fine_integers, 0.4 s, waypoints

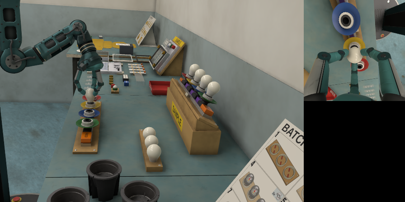R 334 76 921, 0 0 -100, -82 57 0, 35, tips 0 -25 151, 23 13 151, -22 13 151. Base. Camera 612 -1066 1318, -2 94 -34, 100 5 7
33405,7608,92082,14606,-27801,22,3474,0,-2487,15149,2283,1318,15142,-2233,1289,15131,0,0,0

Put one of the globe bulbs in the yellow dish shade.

33432,7635,91293,14618,-27805,25,1969,0,-849,14432,183,-82,14042,-210,76,14016,10,0,-1
